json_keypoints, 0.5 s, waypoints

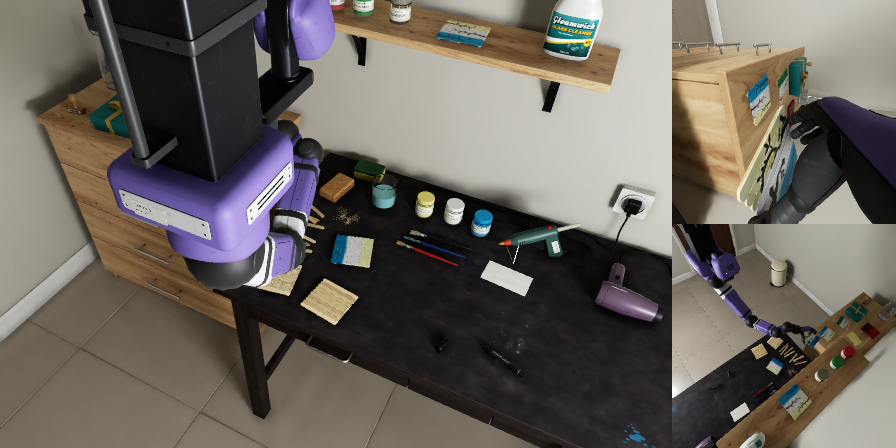R 621 339 255, 74 14 -66, -18 98 0, 93, tips 14 -19 117, 22 108 117, 4 97 123, -12 97 120, -29 96 101. Base. Camera -424 -381 1143, 65 31 -69, 44 -90 1
{"arm": {"points": [531.8, 321.6, 333.7, 631.0, 282.9, 254.6, 610.2, 394.1, 255.0], "thumb": [14.2, -19.5, 117.0], "index": [21.8, 107.9, 117.0], "middle": [4.3, 97.4, 123.1], "ring": [-12.0, 96.6, 119.5], "little": [-28.5, 96.0, 101.4]}, "base": [0.0, 0.0, 0.000]}

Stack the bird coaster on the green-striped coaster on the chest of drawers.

{"arm": {"points": [533.1, 324.4, 335.9, 633.1, 288.0, 256.9, 610.0, 398.0, 257.0], "thumb": [14.2, -18.5, 117.0], "index": [20.9, 106.9, 117.0], "middle": [3.6, 92.2, 122.8], "little": [-28.5, 96.4, 101.7]}, "base": [0.0, 0.4, 0.000]}
